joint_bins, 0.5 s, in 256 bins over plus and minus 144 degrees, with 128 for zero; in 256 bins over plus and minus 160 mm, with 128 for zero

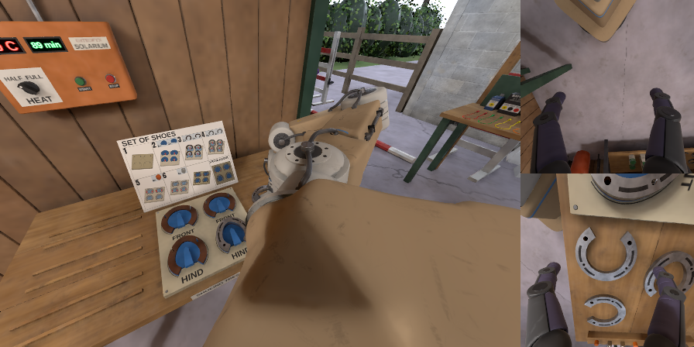R joints 82 117 -107 129 -68 -12 145, 97 -520 75, 0 0 -100, 70 -72 0, 126, tips 0 -79 144, 0 78 144. L joints 102 49 -119 124 -69 -5 111, 306 312 98, 0 0 -100, -63 77 0, 126, tips 0 74 147, 0 -73 147. Torso joints 536. Base. Head -75 39. Camera 38 -84 617, 20 -75 -63, -97 -26 0

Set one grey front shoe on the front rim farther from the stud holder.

128 129 124 126 132 127 126 255 128 128 128 128 128 128 128 128 128 128 128 128 128 255 128 128 128 128 128 128 128 128 128 128 128 128
